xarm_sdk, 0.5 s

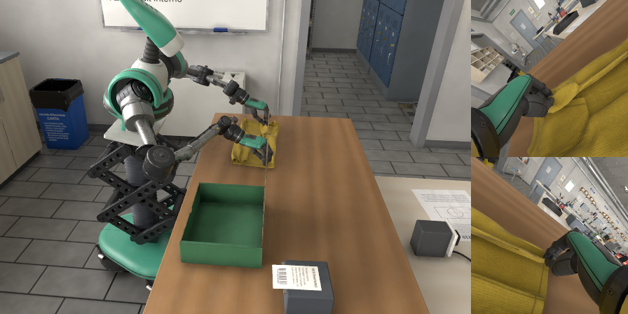R 555 -165 825, 37 -4 -93, 92 -10 37, 0, tips 15 46 121, 21 54 125, 5 53 124, -13 49 122, -28 51 109. L 538 148 841, 28 -1 -96, -96 8 -28, 0, tips 19 -53 119, 20 -63 127, 5 -49 122, -13 -50 122, -28 -52 109. Base. Camera 558 -1509 1597, -8 87 -49, 100 9 1
right.set_servo_cartesian([555.4, -165.4, 825.1, 158.2, 0.2, 84.0])
right.set_gripper_position(0)
right.move_thumb(14.8, 46.2, 121.3)
right.move_index(21.2, 54.3, 125.5)
right.move_middle(4.9, 53.5, 124.1)
right.move_ring(-12.6, 49.1, 122.0)
right.move_little(-28.0, 50.9, 108.9)
left.set_servo_cartesian([537.6, 147.9, 841.1, -163.6, 0.6, -94.3])
left.set_gripper_position(0)
left.move_thumb(19.1, -53.1, 119.0)
left.move_index(20.1, -63.4, 127.0)
left.move_middle(4.6, -49.1, 122.0)
left.move_ring(-12.7, -50.0, 121.9)
left.move_little(-27.7, -52.0, 109.2)
base.move(0.0, 0.0, 0.0)

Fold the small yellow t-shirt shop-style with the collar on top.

right.set_servo_cartesian([548.8, -165.7, 822.3, 158.2, 0.2, 84.0])
right.move_thumb(20.7, 78.3, 101.1)
right.move_index(19.3, 30.4, 113.4)
right.move_middle(5.1, 43.4, 119.0)
right.move_ring(-12.6, 49.9, 122.0)
right.move_little(-27.9, 50.9, 108.9)
left.set_servo_cartesian([530.1, 148.4, 831.8, -163.1, 0.6, -94.3])
left.move_thumb(20.9, -78.5, 101.8)
left.move_index(19.7, -32.6, 113.6)
left.move_middle(4.9, -43.8, 119.0)
left.move_little(-27.7, -51.9, 109.2)
base.move(0.1, 0.0, 0.0)
